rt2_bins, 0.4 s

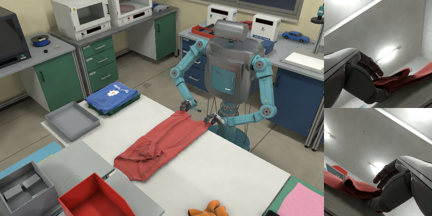R 480 -102 25, 96 25 -14, 14 4 99, 33, tips 15 20 124, 21 71 126, 4 65 126. L 482 103 26, 96 -26 -14, -14 3 -99, 31, tips 15 -22 124, 21 -68 125, 4 -68 125. Base. Camera 1644 879 1204, -56 -57 -60, -69 72 -4

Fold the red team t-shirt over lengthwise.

0 128 128 128 126 135 130 208 128 132 128 128 122 128 128 122 128 128 128 129 129 135 128 206 128 125 128 128 133 128 128 133 128 128 128 128
